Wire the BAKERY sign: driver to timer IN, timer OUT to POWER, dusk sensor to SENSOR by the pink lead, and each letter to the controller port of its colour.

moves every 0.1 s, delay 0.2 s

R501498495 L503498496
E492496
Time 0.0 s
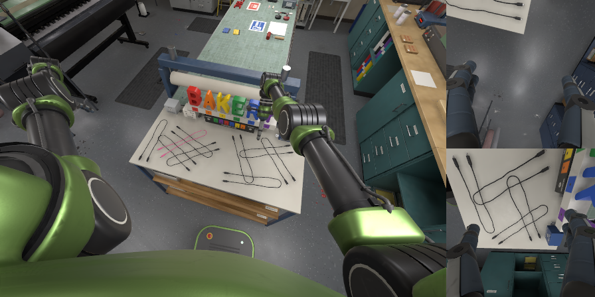C560 R551681388500600500516500599126t500425646i512574647m488574647e558595324 L338657374500600500483500401126t500575645i512426647m488426647e393576326 E510560

E475488
E459480
E458480
hold
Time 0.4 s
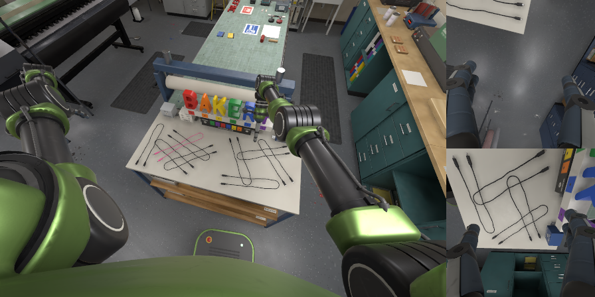C559 R543681390500600500511500599126t500425646i512574647m488574647e553595326 L331657365500600500488500401126t500575645i512426647m488426647e389577320 E507558

hold
hold
hold
hold
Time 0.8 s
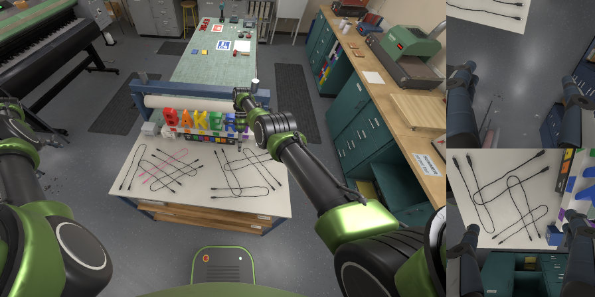C556 R524682393500600500499500600126t500425646i512574647m488574647e541596331 L316658342500600500501500400126t500575645i512426647m488426647e379578304 E500555

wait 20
R509501509506498504500t500507500i500493500m500493500e507513495 L505505509506506500500t500492500i500508500m500508500
R519503523512496507500t500512500i500488500m500488500e516522493 L507512521511512499500t500488500i500512500m500512500
R535503532518492511500t500511500i500489500m500489500e528538490 L508513524512514499500t500488500i500511500m500511500
R549501535520488513500t500511499i500490499m500490499e535537488 L508508516t500489500i500511500m500511500
R548499528518488512500t500511500i500489500m500489500 L506502507504505500500t500489500i500511500m500511500
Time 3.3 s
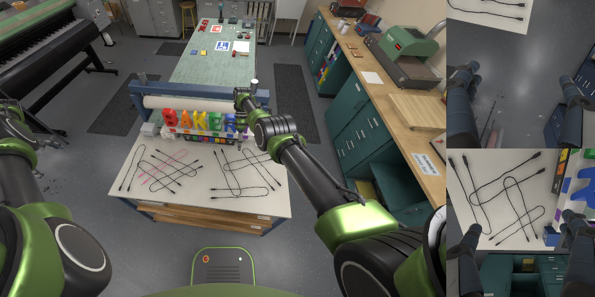C555 R525683397497600504497496600119t500431646i512567647m488567647e543599330 L316660344501600504496504400118t500568646i512433647m488433647e379577304 E500555

R534498517512491508500t500511500i500489500m500489500 Lt500489500i500511500m500511500
Rt500512500i500488500m500488500 Lt500489500i500511500m500511500
Rt500511498i500489498m500489498 Lt500489498i500511498m500511498
Rt500511493i500489493m500489493 Lt500489494i500511494m500511494
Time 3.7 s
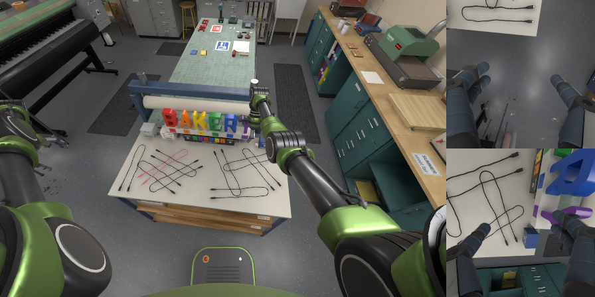C556 R537684407483596521488476596092t500445646i512554647m488554647e553610326 L317662349502599511488511401091t500555646i512446647m488446647e379576305 E500555

Rt500512487i500488487m500488487 Lt500488488i500512488m500512488
Rt500513486i500488486m500488486 Lt500488486i500512486m500512486
Rt500512490i500489490m500489490 Lt500489489i500511489m500511489
Rt500511495i500490495m500490495 Lt500489494i500511494m500511494
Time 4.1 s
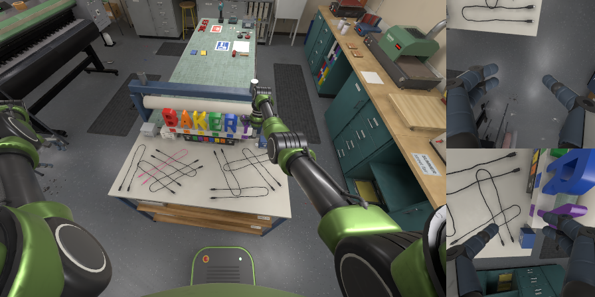C556 R539683408482596523486474596062t500460640i512539640m488539640e554611326 L317662349502599511488511401062t500541640i512461641m488461641e380577305 E500555

Rt500505498i500497499m500497499 Lt500498499i500501499m500501499
Rt500504500i500496500m500496500 Lt500487494i500509497m500509497
Rt500508496i500494498m500494498 Lt500495498i500503499m500503499
Rt500502500i500497500m500497500 L502499497t500488494i500510497m500510497
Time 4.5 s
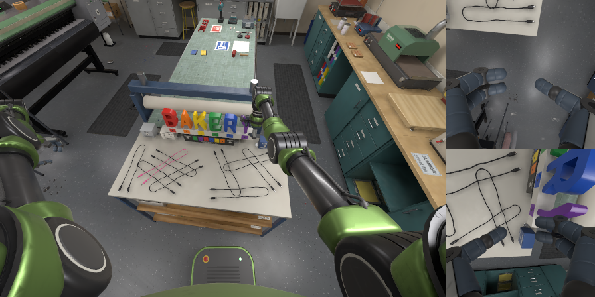C556 R539683408482596523486474596037t500473630i512527631m488527631e554611326 L317662349502599511488511401038t500528630i512473631m488473631e379577305 E500555

Rt500507497i500495498m500495498 L502499498501501500500t500503502i500500501m500500501
Rt500497502i500501501m500501501 L503500500t500504503
L503501503502503500500
L504503506503504500500i500498501m500498501
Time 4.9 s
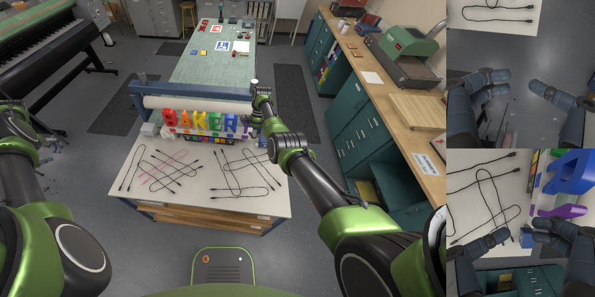C556 R539683408482596523486474596028t500477628i512523630m488523630e554611326 L317662349502599511487511401023t500519626i512480629m488480629e380577305 E500555

L504504509505505500500
L504505510506506500500e506528499
L505505512506508500500e509534496
L507506512507510500500e511541496
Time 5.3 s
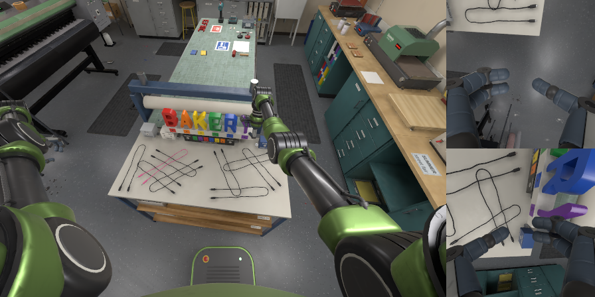C556 R539683408482596523486474596032t500475630i512524631m488524631e554611326 L317664352503599514484514402031t500525630i512477630m488477630e380582305 E500555

L509506513508511501500e511543495
L512505513508512501500
L514505512509513502500
L517503511509514502500
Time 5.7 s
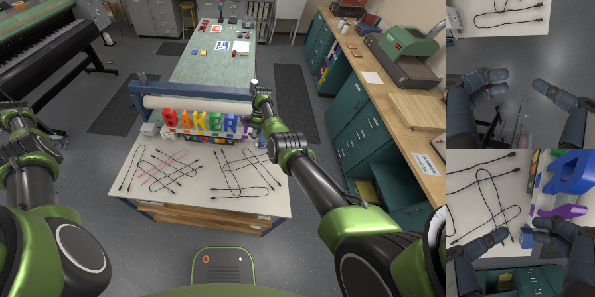C556 R539683408482596523486474596032t500475630i512524631m488524631e554611326 L318666356505598520475521406031t500525630i512476631m488476631e383594303 E500555

L520502508510515502500
L523500506510516503500
L527499502509517503500
L530498498509518504500
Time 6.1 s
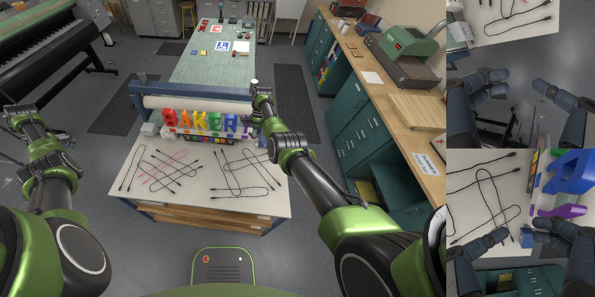C556 R539684408482596523486474596032t500475630i512524631m488524631e554611326 L322668361506596528461529413031t500525630i512476631m488476631e389609300 E500555

L533496495509518504500
L536494491509518505500
L538492487508518505500
L540490484507518506500
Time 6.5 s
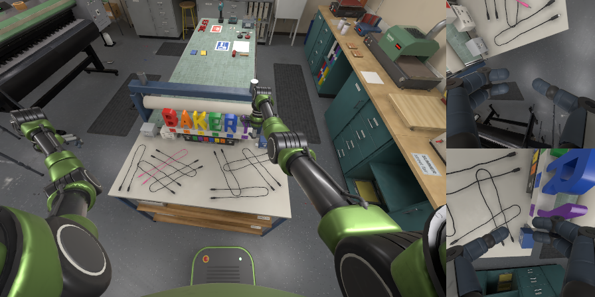C556 R539684408482596523486474596032t500475630i512524631m488524631e554611326 L330668362509593536444535425031t500525630i512476631m488476631e397624294 E500555

L541489481507518506500
L541488479506517506500
L540487477505516506500
L539487476505515506500
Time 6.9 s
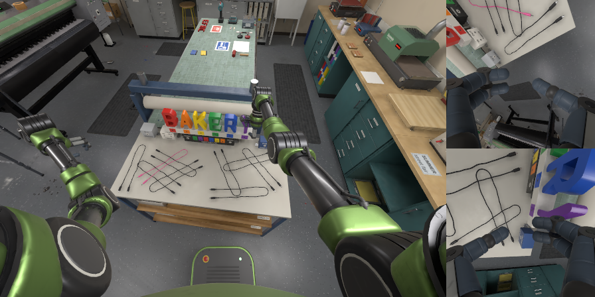C556 R539684408482596523486474596032t500475630i512524631m488524631e553611327 L342665358511590542428536440031t500525630i512476631m488476631e406637286 E500555

L537487476504514506500
L534487477504513505500
L531487478503511505500
L527489480503509504500
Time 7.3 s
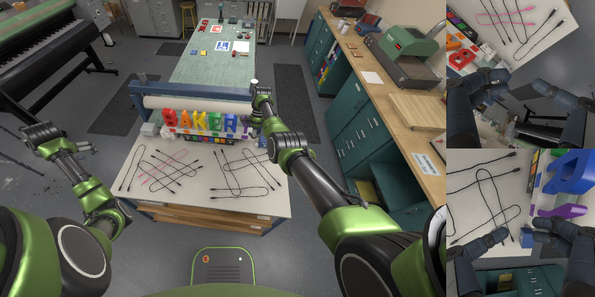C555 R538683408482596523486474596032t500475630i512524631m488524631e553611327 L354661351512588545417534455031t500525630i512476631m488476631e415646278 E500555

L522490483502508504500
L518492486502506503500
L513494490501505502500
hold
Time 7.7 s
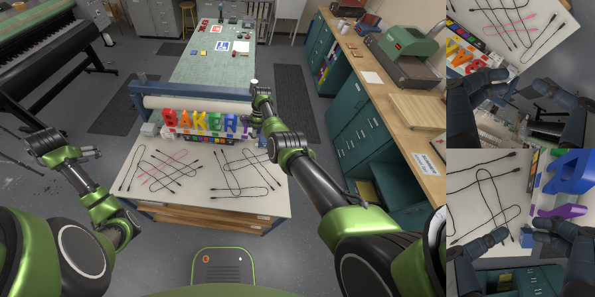C555 R538683408482596523486474596032t500475630i512524631m488524631e553610327 L363658345512588547411530466031t500525630i512476631m488476631e422651272 E500555

L504498496
hold
hold
hold
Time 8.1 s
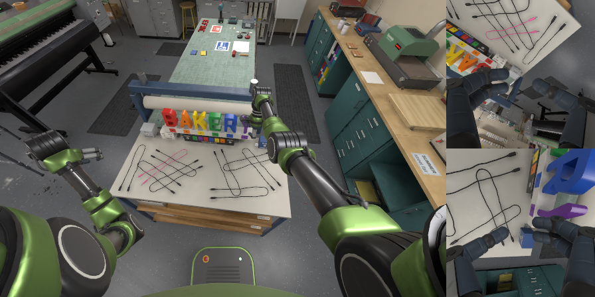C555 R538683408482596523486474596032t500475630i512524631m488524631e553610327 L366657343513588547409529470031t500525630i512476631m488476631e424652270 E500555

hold
hold
L502498498
hold
L502498498
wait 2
R515497503505496502500 L511495491501503502500
R531495508511492504500 L521490483502506504500
R554491509517487505500 L535484472503510507500
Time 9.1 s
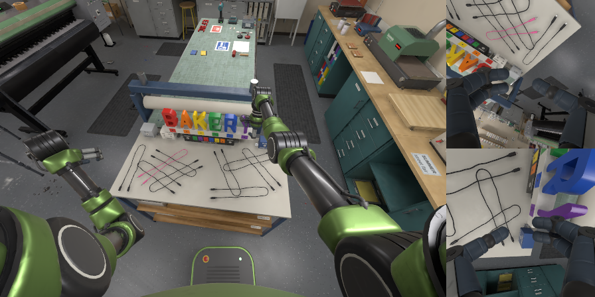C555 R538684408482596523486474596032t500475630i512524631m488524631e553610327 L366656343513587547409529470031t500525630i512476631m488476631e424652270 E500555

R571486505521482505500 L543480465503513509500
R581482497523479503500 L542480465503512509500
R584479487524477501500 L534483470502510507500
R582477477523477497500 L521489481
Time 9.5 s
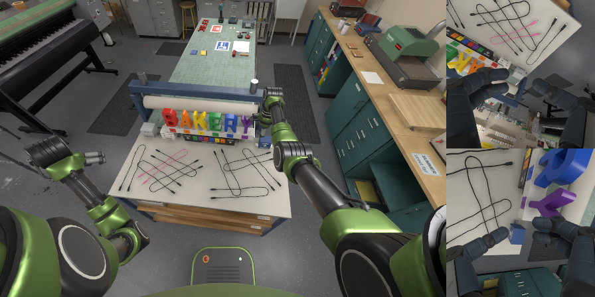C556 R551681411474590534477460589032t500475630i512524631m488524631e561619321 L375653336512587548405524479031t500525630i512476631m488476631e430655264 E500555

R578476468521478494500
R573475459519478491500 L503498496500502500500
R568475451517479489500
R563476444515480487500
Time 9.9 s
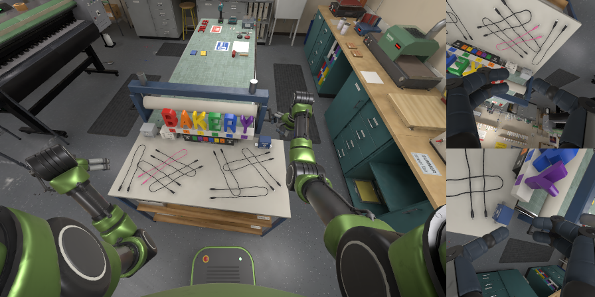C555 R576674408464580547457440568032t500475630i512524631m488524631e572633309 L382648330510587548403518487031t500525630i512476631m488476631e435657259 E500555

R559476438513481485500
R554476433511482483500
R550476430509483482500
R544477427507484481500
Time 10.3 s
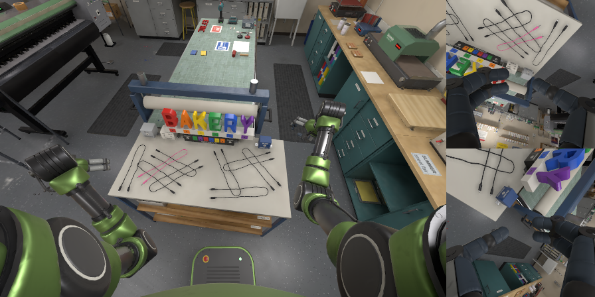C555 R598667392462576553436437545032t500475630i512524631m488524631e579643294 L383648329511587548402519488031t500525630i512476631m488476631e435657258 E500555

R539477425505485480500
R534477423503486479500
R529477421501488479500
R524477420499489479500
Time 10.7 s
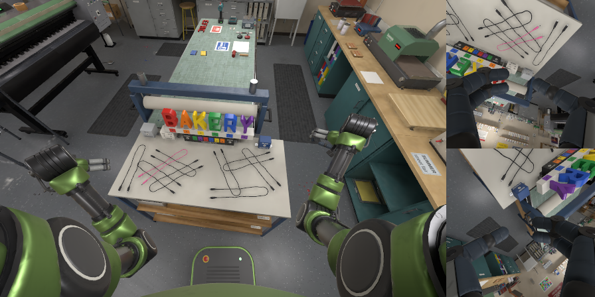C555 R613659370468578554418448526032t500475630i512524631m488524631e579651280 L383648329511587548402519488031t500525630i512476631m488476631e435657259 E500555

R520477422498490480500
R515480433497491482500
R510484447497494486500
R505490467498496491500
